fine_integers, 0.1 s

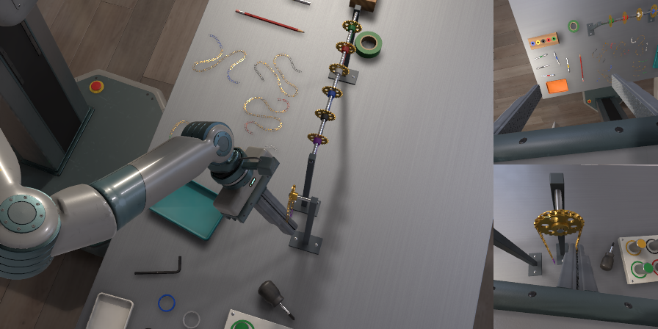R 726 -254 995, 61 -9 -79, -15 -99 0, 1. L 593 279 1376, 0 0 -100, 0 -100 0, 128. Camera 819 -630 2207, -16 35 -92, 93 36 -2
72603,-25430,99454,29167,-2248,10025,83,59304,27859,137588,31403,5,-62,12800

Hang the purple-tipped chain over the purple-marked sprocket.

72836,-29213,101127,29288,-2278,9804,0,59299,27854,137594,31406,5,-43,12800
